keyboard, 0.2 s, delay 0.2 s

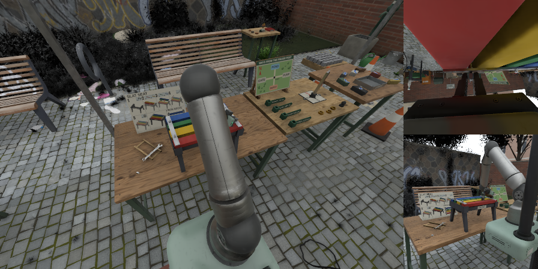R 198 591 655, 68 53 51, -60 0 80, 14. Camera 862, 0 75 67, 100 0 0

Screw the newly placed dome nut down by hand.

> d1 k1 j1 z15
